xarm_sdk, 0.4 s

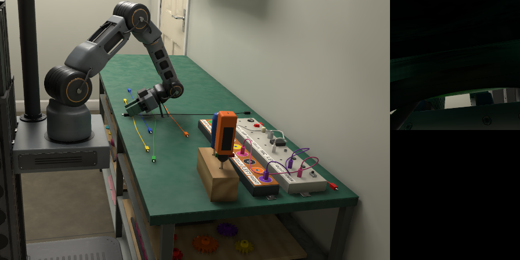R 289 211 25, -87 2 -49, -2 -100 0, 28. Base. Camera 41 -1372 576, 29 89 -36, 96 -28 8
arm.set_servo_cartesian([288.6, 211.0, 25.2, 180.0, 60.4, -1.4])
arm.set_gripper_position(252)
base.move(0.0, 0.0, 0.0)

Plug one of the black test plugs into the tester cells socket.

arm.set_servo_cartesian([288.7, 211.1, 26.4, 180.1, 60.4, -1.3])
arm.set_gripper_position(0)
base.move(0.1, 0.0, 0.0)
